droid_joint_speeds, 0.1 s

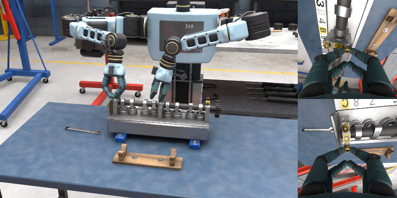R joints 102 77 -104 140 74 -80 -22, 388 -247 990, 29 -2 -96, 5 100 -1, 8, tips 18 -12 130, 19 12 130, -19 6 128, -19 -6 128. L joints 106 17 -106 111 -83 58 104, 374 -70 990, 5 -29 -96, 98 21 -1, 8, tips 18 12 130, 19 -12 131, -19 -6 128, -19 6 128. Torso joints 723. Base. Camera 1542 127 1516, -89 -17 -41, -19 98 -1

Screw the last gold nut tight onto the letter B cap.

[-0.02, -0.47, 0.07, -0.27, 0.25, -0.58, 2.17, 1.00, 0.000, 0.000, 0.000, 0.000, 0.000, 0.000, 0.000, 0.000, 0.000, 0.000, 0.000, 0.000, -0.34, -0.10, 0.26, -0.48, 0.50, 0.57, -2.52, 1.00, 0.000, 0.000, 0.000, 0.000, 0.000, 0.000, 0.000, 0.000, 0.000, 0.000, 0.000, 0.000, -0.001, 0.000, 0.000, 0.00]
